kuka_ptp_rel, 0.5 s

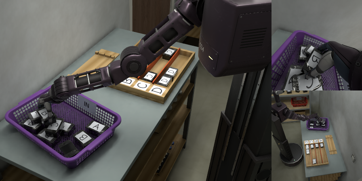R joints 42 1 14 34 -43 -48 81, 629 -283 91, 23 7 -97, 38 -92 2, 81, tips 13 -10 103, 18 84 105, 3 83 105, -11 81 102, -23 83 89. Torso joints 893. Base. Camera 516 708 924, -20 -77 -61, -97 25 1

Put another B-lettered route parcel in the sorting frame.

PTP_REL {A1 -3.25, A2 -1.18, A3 1.51, A4 12.60, A5 3.70, A6 -6.69, A7 -7.89}
GRIP(63.5)
SET_thumb({thumb_x -0.9, thumb_y 7.7, thumb_z 0.4})
SET_index({index_x -0.1, index_y -5.9, index_z 1.1})
SET_middle({middle_x -0.1, middle_y -4.8, middle_z 0.5})
